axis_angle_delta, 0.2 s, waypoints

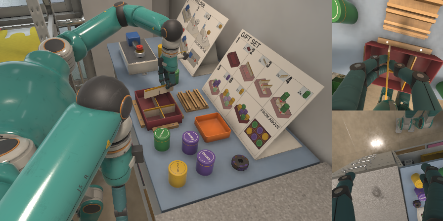R 292 -294 1071, 0 0 -100, 0 100 0, 126, tips 0 -75 146, 12 74 147, -12 74 147. L 456 239 955, -6 11 -99, 32 -94 -12, 0, tips 0 9 145, 12 -5 146, -12 -6 146. Base. Camera 338 -568 1517, 11 75 -65, 99 -14 0

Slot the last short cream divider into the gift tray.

right position: 0.0 0.0 0.0
left position: -1.3 -0.3 -0.3; rotation: -0.06 0.05 -1.00 7.5; thumb: 0.0 -1.9 -1.1; index: 0.0 1.7 -0.8; middle: 0.0 1.6 -0.8
base: 0.0 0.0 0.0
